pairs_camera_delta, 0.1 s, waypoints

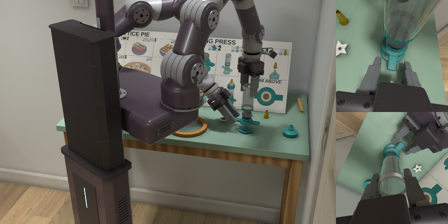R 304 -82 1642, 2 88 47, -49 -40 77, 44. L 259 21 1717, 64 76 12, -37 45 -81, 40. Base. Camera 1679, -2 -88 -47

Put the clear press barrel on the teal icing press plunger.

R: position x=+0 y=+0 z=+0 rotation rx=-0.1 ry=+0.1 rz=+0.3 grip=-4 | L: position x=+7 y=+9 z=+0 rotation rx=+0.0 ry=+0.0 rz=+0.1 grip=-40 | base forward=+1 left=+0 turn_left=+0.0
